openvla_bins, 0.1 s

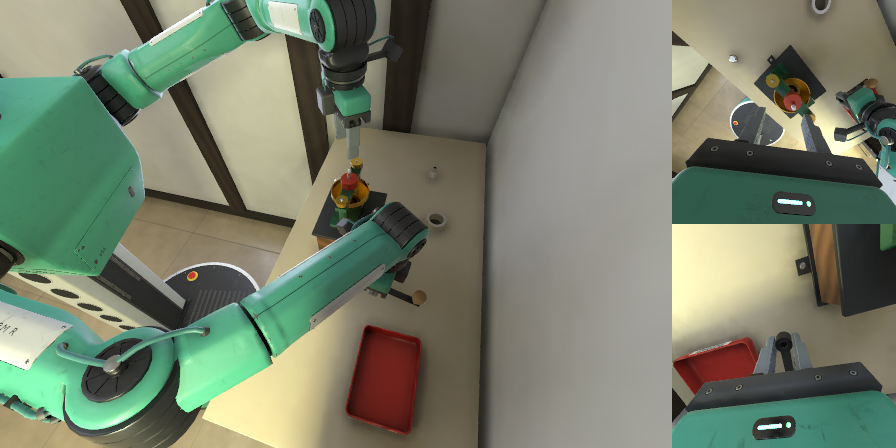R 85 128 644, -5 56 83, 39 -75 53, 23. L 21 -158 584, 5 60 80, 33 74 -58, 54. Base. Camera 1474, -6 -60 -80

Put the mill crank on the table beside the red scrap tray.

129 137 135 128 128 129 0 129 136 132 128 133 133 124 128 128 128
